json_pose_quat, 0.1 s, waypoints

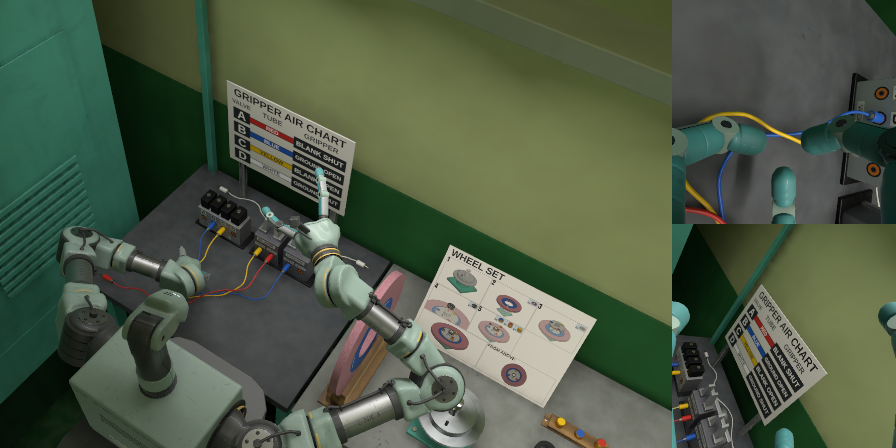R 484 -17 590, 66 75 -7, 75 -64 13, 142, tips 0 -82 147, 71 41 147, -71 41 147. L 473 350 65, 49 49 -72, 46 55 69, 28, tips 0 22 133, 19 -11 133, -19 -11 133. Base. Camera -321 -472 1637, 58 27 -77, 52 -85 9
{"right": {"position": [0.484, -0.017, 0.590], "rotation": [0.240, -0.645, -0.346, -0.638], "gripper": 0.142, "thumb": [0.000, -0.082, 0.147], "index": [0.071, 0.041, 0.147], "middle": [-0.071, 0.041, 0.147]}, "left": {"position": [0.473, 0.350, 0.065], "rotation": [0.157, 0.326, 0.868, 0.341], "gripper": 0.028, "thumb": [0.000, 0.022, 0.133], "index": [0.019, -0.011, 0.133], "middle": [-0.019, -0.011, 0.133]}, "base": [0.000, 0.000, 0.000]}

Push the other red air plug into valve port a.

{"right": {"position": [0.485, -0.018, 0.590]}, "left": {"position": [0.394, 0.442, 0.055], "rotation": [0.059, 0.116, 0.932, 0.339], "index": [0.019, -0.012, 0.133], "middle": [-0.020, -0.012, 0.133]}, "base": [0.000, 0.000, -0.001]}
